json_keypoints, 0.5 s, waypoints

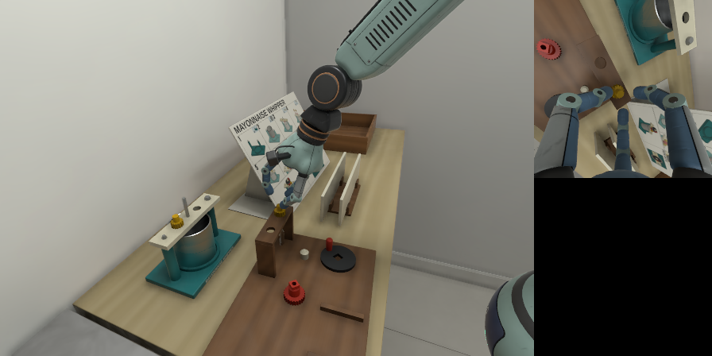R 492 104 160, 38 15 -91, 74 -64 20, 35, tips 0 -26 147, 22 13 146, -22 13 146. Base. Camera 170 538 498, 56 -68 -48, -79 -61 -6
{"arm": {"points": [447.0, 85.6, 270.0, 472.1, 121.5, 155.0, 512.7, 86.2, 165.9], "thumb": [0.0, -25.5, 146.6], "index": [22.1, 12.8, 146.3], "middle": [-21.8, 12.8, 146.4]}, "base": [0.0, 0.0, 0.000]}

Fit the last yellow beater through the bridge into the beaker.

{"arm": {"points": [447.8, 85.5, 251.2, 473.6, 120.9, 136.1, 514.2, 85.5, 147.4], "thumb": [0.0, -24.9, 146.0], "index": [21.9, 12.7, 146.3], "middle": [-22.1, 12.8, 146.2]}, "base": [-0.1, 0.0, 0.000]}
